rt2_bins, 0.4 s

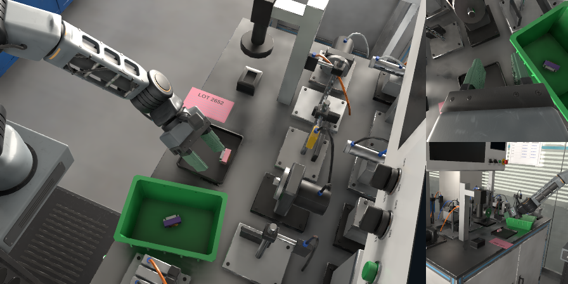R 228 -468 979, -18 -81 -56, -98 22 0, 52. Camera -205 -614 1769, 51 16 -85, 39 -92 6

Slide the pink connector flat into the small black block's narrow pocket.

0 176 127 103 113 135 178 115
